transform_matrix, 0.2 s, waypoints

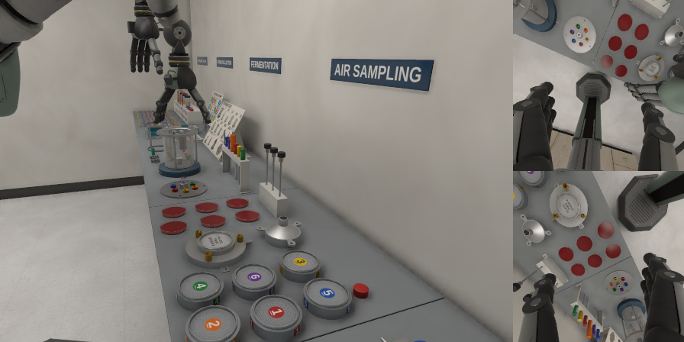R 509 -203 355, 1 0 -100, -71 71 -1, 126, tips 0 -75 145, 23 74 147, 0 74 147, -23 74 147. L 484 -46 492, 0 0 -100, 0 -100 0, 126, tips 0 76 145, 23 -74 147, 0 -74 147, -23 -74 147. Base. Camera 32 -1104 527, 62 72 -32, 76 -65 2
right matrix: -0.709 -0.705 0.010 0.509 -0.705 0.709 0.001 -0.203 -0.008 -0.006 -1.000 0.355; gripper: 0.126; thumb: 0.000 -0.075 0.145; index: 0.023 0.074 0.147; middle: 0.000 0.074 0.147; ring: -0.023 0.074 0.147
left matrix: 1.000 0.000 -0.002 0.484 0.000 -1.000 0.002 -0.046 -0.002 -0.002 -1.000 0.492; gripper: 0.126; thumb: 0.000 0.076 0.145; index: 0.023 -0.074 0.147; middle: 0.000 -0.074 0.147; ring: -0.023 -0.074 0.147
base: 0.000 0.000 0.000

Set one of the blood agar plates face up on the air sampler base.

right matrix: -0.709 -0.705 0.010 0.508 -0.705 0.709 0.002 -0.201 -0.008 -0.006 -1.000 0.355
left matrix: 1.000 0.000 -0.001 0.483 0.000 -1.000 0.001 -0.044 -0.001 -0.001 -1.000 0.492
base: 0.003 -0.004 -0.005
